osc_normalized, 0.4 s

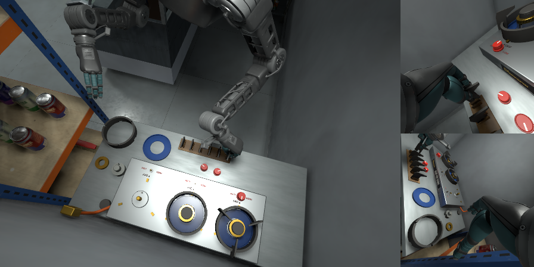R 435 -46 293, 41 2 -91, 30 94 15, 96, tips 15 -12 123, 21 106 124, 4 106 125, -13 107 122. L 193 468 101, 0 0 -100, 45 -90 0, 0, tips 15 -40 124, 25 -53 126, 7 -54 125, -10 -42 57. Base. Camera 500 552 917, -31 -27 -91, -72 70 4

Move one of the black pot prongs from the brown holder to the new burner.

[0.000, 0.000, 0.000, 0.000, 0.000, 0.000, -1.00, 0.000, 0.000, 0.000, 0.000, 0.000, 0.000, 0.000, 0.000, 0.000, 0.000, 0.000, 0.000, 0.446, 0.157, 0.213, 0.031, 0.001, -0.463, 1.00, 0.000, 0.000, 0.000, 0.000, 0.000, 0.000, 0.000, 0.000, 0.000, 0.000, -0.010, -0.009, 0.000, 0.000, 0.000]
